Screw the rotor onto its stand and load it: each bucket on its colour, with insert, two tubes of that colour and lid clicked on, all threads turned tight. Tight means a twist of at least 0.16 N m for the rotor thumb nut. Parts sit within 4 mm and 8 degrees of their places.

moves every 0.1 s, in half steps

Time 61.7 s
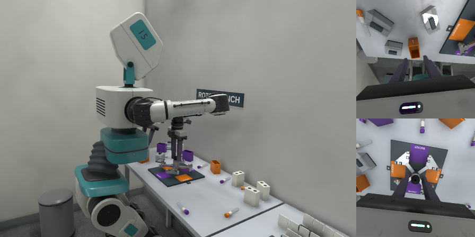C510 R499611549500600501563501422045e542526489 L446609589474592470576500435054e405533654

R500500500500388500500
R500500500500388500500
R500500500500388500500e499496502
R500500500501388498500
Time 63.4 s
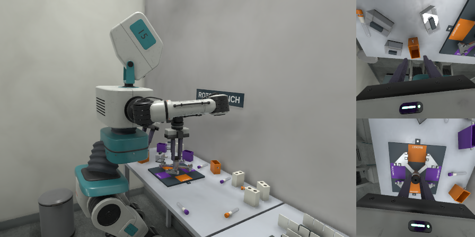C510 R499611549500600500589500546028e542526490 L446609589474592470576500435054e405533654

R500500500500502500493
R500500500500514500504 L500504500
R500500500500532500500 L500510500
R500500500500564500500e500496500 L500520500498498499500
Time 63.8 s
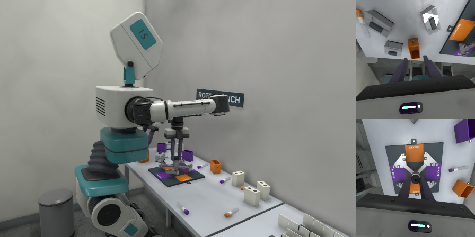C510 R499611549500600500596500529028e542526490 L446611589474591469576500435054e405534654

R500500500500594500500 L500532500
R500500500500608500500 L499542502
R502500501500612500500e501500498 L500544500
R502500501500614500500 L500536500
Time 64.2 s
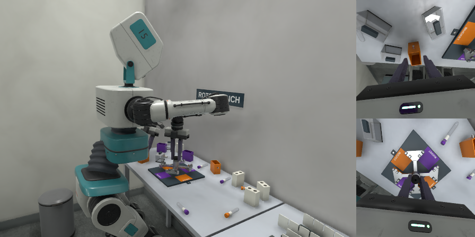C510 R499611549500600500586500449028e542526490 L446619589474591468576500435054e405537654

R502500501500614500500 L500526500500500500500
R502500501500614500500e500498500 L500516500
R502500501500614500500
R502500501500614500500 L500502500
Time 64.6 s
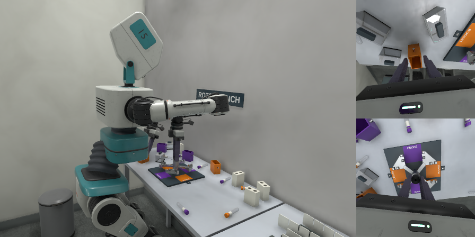C510 R499611549500600500516500401028e542526490 L446622589474591468576500435054e406539654

R502500501500614500500e501500498
R503500499500614500500 Le504494500
R503500499500614500500
R503500499500614500500
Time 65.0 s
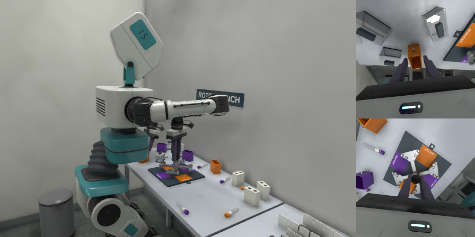C510 R499611549500600500435500424028e542526490 L446622589474591469576499435054e407538654

R503500499500614500500e500494500
R503500499500614500500
R501500498500614500500
R501500498500614500500
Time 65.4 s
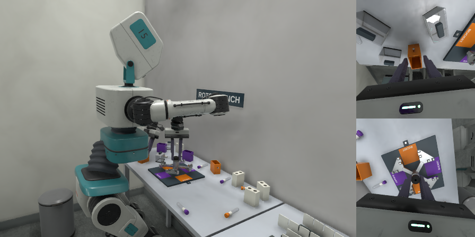C510 R499611549500600500400500501028e542526490 L446622589474591468576499435054e407538654

R501500498500614500500
R501500498500614500500e497498501
R501500498500614500500
R501500498500614500500
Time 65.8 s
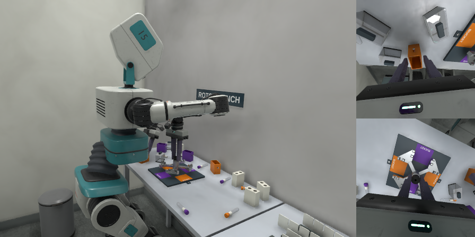C510 R499611549500600500437500578028e542527490 L446622589474591468576500435054e406539654

R501502498500612500500
R501502498500612500500e499498502
R500502500500604500500
R500500500500576500500
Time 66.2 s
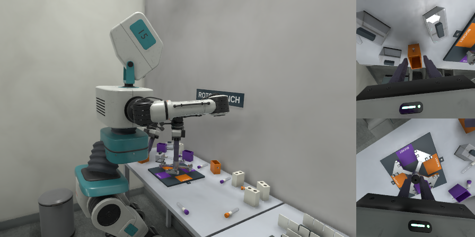C510 R499611549500600500511500599028e542527490 L446622589474591468576499435054e407538654

R500500500500546500500
R500500500500522500500
hold
hold
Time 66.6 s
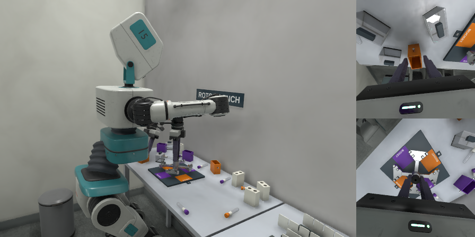C510 R499611549500600500526500597028e542527490 L446622589474591468576500435054e407538654

R500500500500528500500
R500500500500554500500
R500500500500538500500
R500500500500512500500
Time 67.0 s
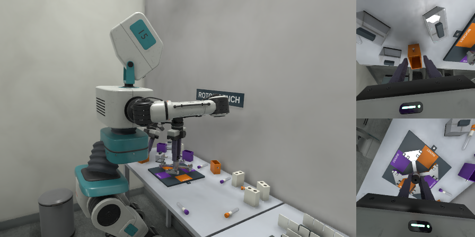C510 R499611549500600500550500587028e542527490 L446622589474591468576500435054e407538654

hold
hold
R500500500500500500517
hold
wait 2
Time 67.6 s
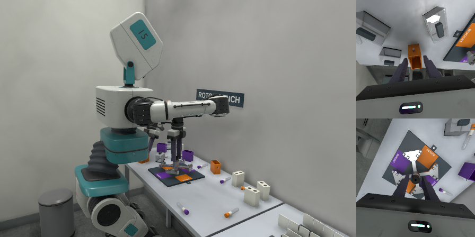C510 R499611549500600500550500586045e542527490 L446622589474591468576500435054e407538654

hold
hold
R500500500500492500500
R500500500500480500500
R500500500500454500500
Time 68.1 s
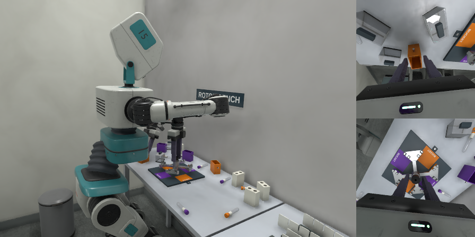C510 R499611549500600500544500590045e542527490 L446622589474591468576500435054e407538654

R500500500500422500500e500496500
R500500500500400500500
R500500500500392500500
R500500500500390500500e500494500
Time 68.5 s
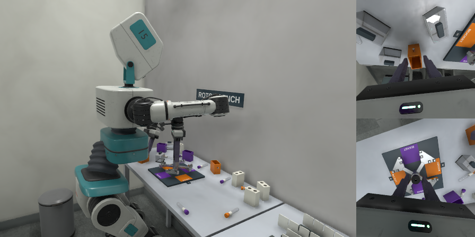C510 R499611549500600500475500597045e542527490 L446622589474591468576500435054e407538654

R500500500500390500500
R500500500500390500500
R500502500500390500500
R500500500500390500500
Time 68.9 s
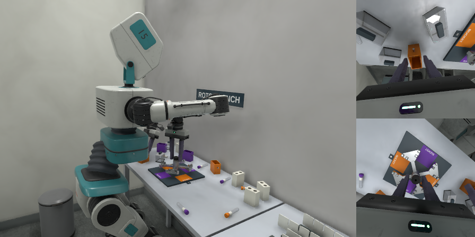C510 R499611549500600500411500546045e542527490 L446622589474591468576500435054e407538654

R500500500500390500500e501496498
R500500500500390500500
R500500500500390500500
R500500500500390500500e501498498
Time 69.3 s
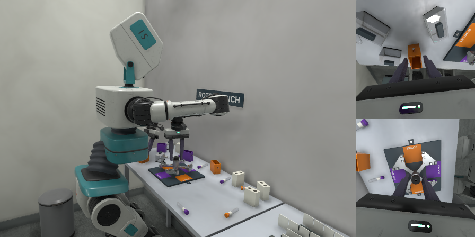C510 R499611549500600500407500464045e542527490 L446622589474591468576500435054e407538654

R500500500500390500500
R500500500500390500500
R500500500500390500500
R500500500500390500500e497494503
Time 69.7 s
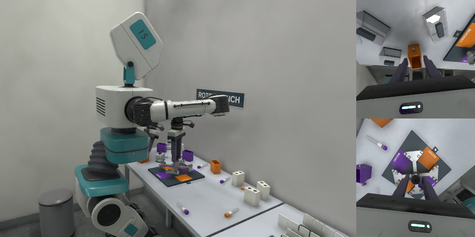C510 R499611549500600501465501406045e542527490 L446622589474591468576500435054e407538654

R500500500498390499500
R500500500498390499500
R500500500500390500500
R500500500500390500500e500496500
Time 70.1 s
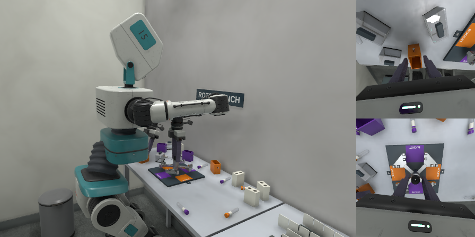C510 R499611549500600500547500412045e542526490 L446622589474591468576500435054e406538654

R500500500500390500500
R500500500500390500500
R500500500500390500500
R500500500500392500500
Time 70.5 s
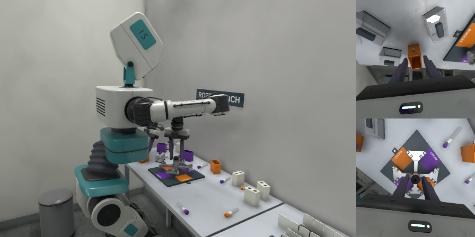C510 R499611549500600501597500477045e542526489 L446622589474591468576500435054e407538654

R500500500498394499500e498494506
R500500500498412499500
R500500500500440500500
R500500500500468500500
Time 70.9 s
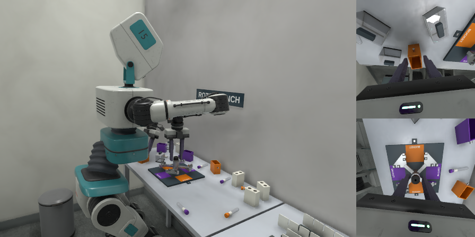C510 R499611549500600500591500541045e542525490 L446622589474591468576500435054e407538654

hold
R500500500500498500500
R500500500
hold
R500500500500500500478
